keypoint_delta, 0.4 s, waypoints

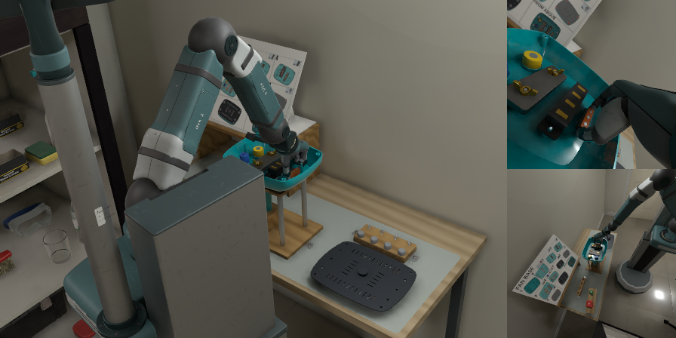R 46 948 1440, -6 100 7, 65 -1 76, 25, tips 15 18 124, 15 70 124, 7 45 62. Base. Camera 1194, -4 54 84, 100 7 0

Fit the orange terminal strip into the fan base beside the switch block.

R501495501495499495501500502t500498500i500502500m500500500 B500500500
